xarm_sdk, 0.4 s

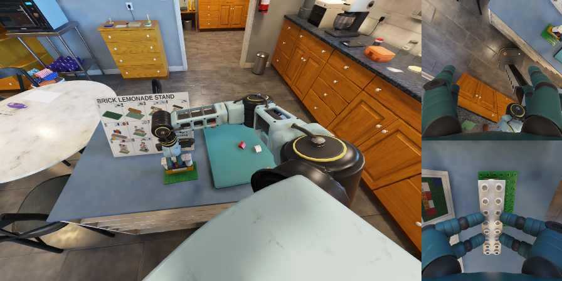R 441 -141 103, -1 -1 -100, -86 51 1, 20, tips 19 -18 109, 19 18 109, -19 18 109, -19 -18 108. L 355 355 564, 0 0 -100, 0 -100 0, 112, tips 19 66 131, 19 -66 131, -19 -66 131, -19 66 131. Base. Head -41 52. Camera 110 -48 646, 46 -40 -79, -66 -75 0
right.set_servo_cartesian([441.1, -141.4, 102.8, 179.7, -0.8, -120.7])
right.set_gripper_position(151)
right.move_thumb(18.6, -17.7, 108.6)
right.move_index(18.6, 18.3, 108.6)
right.move_middle(-18.6, 18.3, 108.6)
right.move_ring(-18.6, -17.9, 108.3)
left.set_servo_cartesian([354.9, 355.2, 564.5, 180.0, 0.1, 0.0])
left.set_gripper_position(850)
left.move_thumb(18.6, 66.1, 131.1)
left.move_index(18.6, -66.1, 131.0)
left.move_middle(-18.6, -66.1, 131.0)
left.move_ring(-18.6, 66.1, 131.1)
base.move(0.0, 0.0, 0.0)
head.move(-41.4, 52.4)

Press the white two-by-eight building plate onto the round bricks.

right.set_servo_cartesian([441.7, -140.9, 100.2, 180.0, -0.1, -120.2])
right.set_gripper_position(40)
right.move_thumb(18.6, -14.5, 107.1)
right.move_index(18.6, 12.7, 105.4)
right.move_middle(-18.6, 13.4, 106.2)
right.move_ring(-18.6, -13.1, 105.3)
left.set_servo_cartesian([354.3, 354.1, 564.8, 179.9, 0.2, 0.0])
base.move(0.0, -0.1, 0.0)
head.move(-41.2, 52.4)
